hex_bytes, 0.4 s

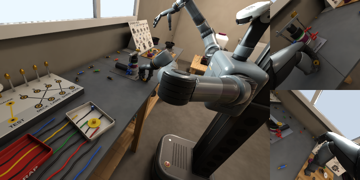R 226 148 1073, 0 100 0, -95 0 31, 96, tips 17 -13 122, 29 106 123, 6 107 125, -18 107 121. L 121 424 757, -1 100 3, 72 3 -69, 18, tips 17 -26 124, 25 -60 125, 6 -60 125, -14 -43 56. Base. Camera 442, 8 57 82, 99 -13 0

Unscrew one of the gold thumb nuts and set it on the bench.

8008008008008008000008008008008008008008008008008008008008027FE7FB800800800CB07F18C882B8007A081680078582A800800800800800800
